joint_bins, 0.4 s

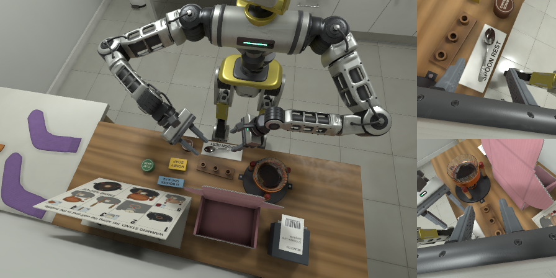R joints 70 65 -68 119 -78 47 -23, 438 -121 249, 29 73 -61, 93 -37 0, 42. L joints 65 37 -87 125 -120 56 11, 338 -17 111, 13 -57 -81, -98 -22 0, 70. Torso joints 453. Base. Camera 675 0 889, -38 -14 -91, -21 98 -6

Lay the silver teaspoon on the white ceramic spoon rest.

128 128 128 128 128 128 128 97 137 122 132 129 139 144 133 163 128 128 128 128
